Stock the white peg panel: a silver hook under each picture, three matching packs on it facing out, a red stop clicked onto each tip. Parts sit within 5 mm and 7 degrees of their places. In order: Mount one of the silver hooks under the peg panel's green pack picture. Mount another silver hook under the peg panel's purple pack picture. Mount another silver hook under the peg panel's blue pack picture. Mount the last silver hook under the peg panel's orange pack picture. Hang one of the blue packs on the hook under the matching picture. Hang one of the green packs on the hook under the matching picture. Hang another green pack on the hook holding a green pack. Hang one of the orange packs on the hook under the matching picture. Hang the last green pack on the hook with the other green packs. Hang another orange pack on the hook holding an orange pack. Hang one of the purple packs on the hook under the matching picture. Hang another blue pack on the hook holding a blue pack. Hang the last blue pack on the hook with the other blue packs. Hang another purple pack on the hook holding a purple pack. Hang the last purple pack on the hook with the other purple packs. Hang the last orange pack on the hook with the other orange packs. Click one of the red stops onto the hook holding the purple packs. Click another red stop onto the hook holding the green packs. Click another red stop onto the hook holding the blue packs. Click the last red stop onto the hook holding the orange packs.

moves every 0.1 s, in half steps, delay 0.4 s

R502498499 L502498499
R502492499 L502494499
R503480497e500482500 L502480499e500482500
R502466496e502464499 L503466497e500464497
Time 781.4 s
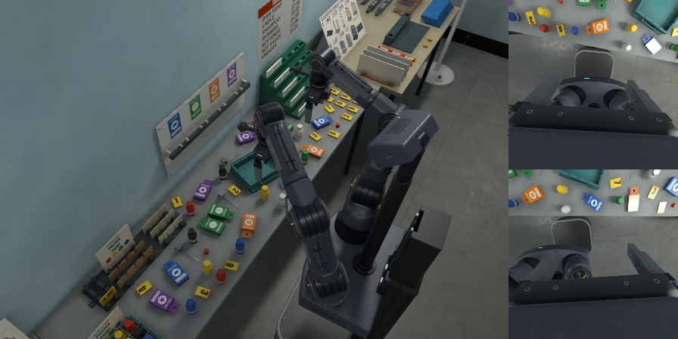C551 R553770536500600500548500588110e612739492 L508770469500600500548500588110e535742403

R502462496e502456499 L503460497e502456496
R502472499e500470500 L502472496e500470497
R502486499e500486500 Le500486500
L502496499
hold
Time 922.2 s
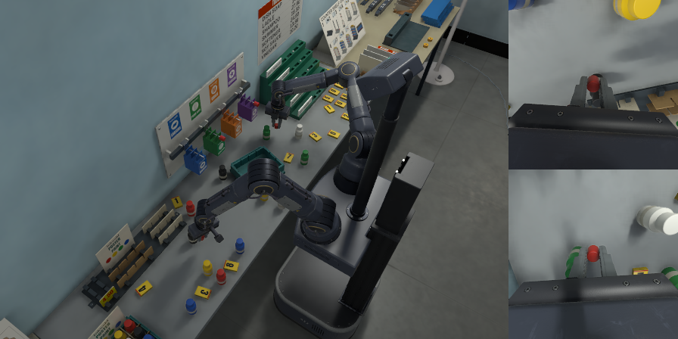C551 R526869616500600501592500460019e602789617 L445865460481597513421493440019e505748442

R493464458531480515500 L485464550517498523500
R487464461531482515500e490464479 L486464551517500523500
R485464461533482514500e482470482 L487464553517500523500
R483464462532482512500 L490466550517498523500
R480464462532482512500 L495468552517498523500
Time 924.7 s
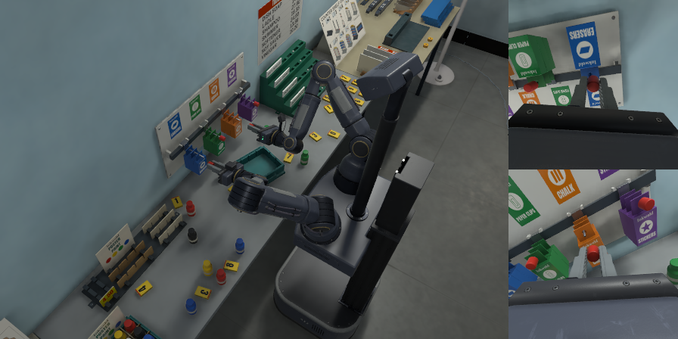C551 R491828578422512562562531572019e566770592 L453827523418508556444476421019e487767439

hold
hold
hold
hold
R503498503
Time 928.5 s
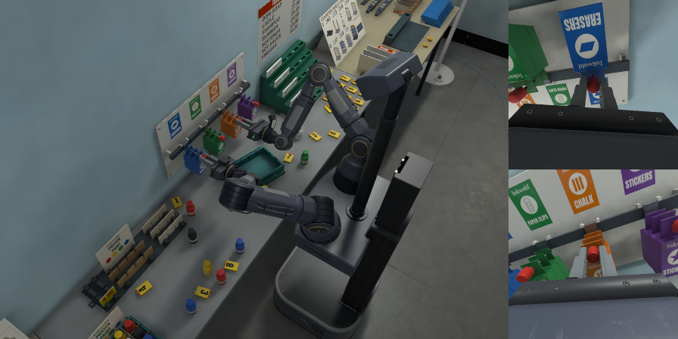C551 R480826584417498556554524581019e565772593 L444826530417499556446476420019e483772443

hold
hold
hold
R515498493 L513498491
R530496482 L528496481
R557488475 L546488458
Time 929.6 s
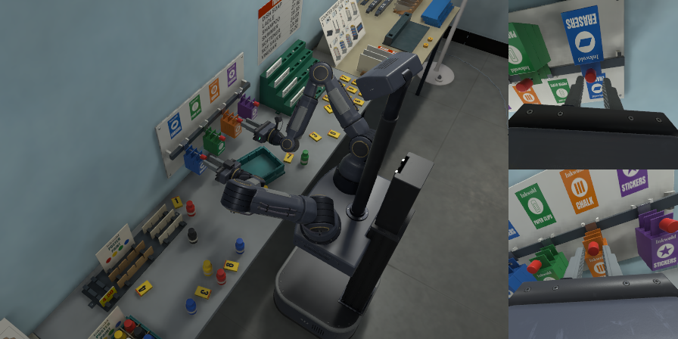C551 R490824579417498556554524581030e567769592 L452824522417499556446476419030e487768438

R516492500 L507492486
hold
hold
hold
hold
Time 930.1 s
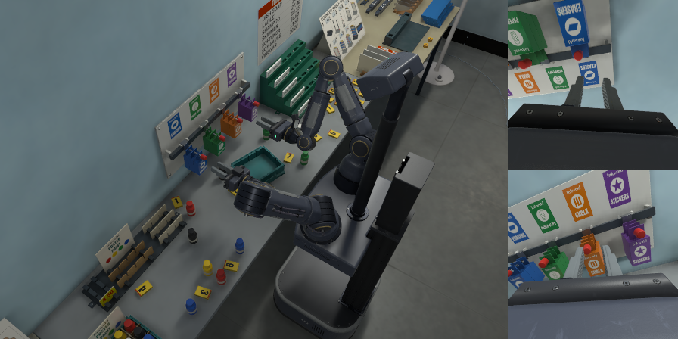C551 R503819577417498556554524581030e575763593 L459819511417499556446476419030e496759430

hold
hold
hold
hold
hold
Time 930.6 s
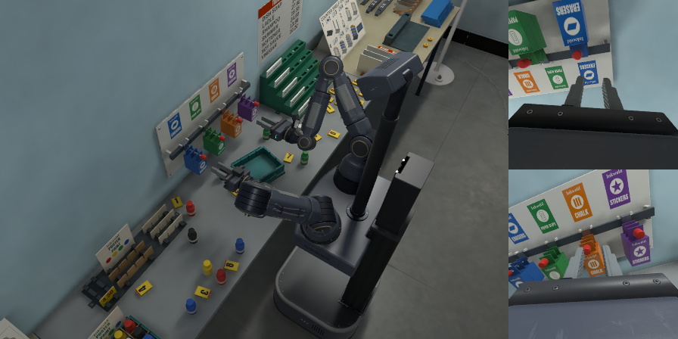C551 R503819577417498556554524581030e574763592 L459819511417499556446476419030e496759430

hold
hold
hold
hold
hold
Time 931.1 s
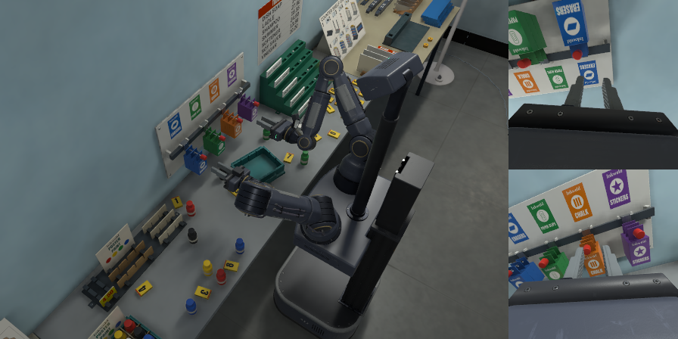C551 R503819577417498556554524581030e574763592 L459819511417499556446476419030e496759430

done
